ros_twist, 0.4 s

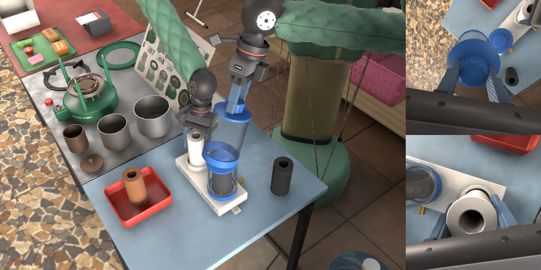R 754 -353 118, 31 -6 -95, -17 -99 0, 57. L 858 -206 411, 31 -19 -93, -92 20 -34, 43. Base. Camera 1513 -63 1002, -66 -23 -72, -28 96 -5

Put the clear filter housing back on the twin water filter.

right_twist: {linear: {x: -0.001, y: 0.000, z: 0.004}, angular: {x: -0.01, y: 0.00, z: 0.00}}
right_gripper: {position: 0.078}
left_twist: {linear: {x: 0.000, y: 0.000, z: 0.000}, angular: {x: 0.00, y: 0.00, z: 0.00}}
left_gripper: {position: 0.031}
cmd_vel: {linear: {x: 0.000, y: 0.000}, angular: {z: 0.000}}
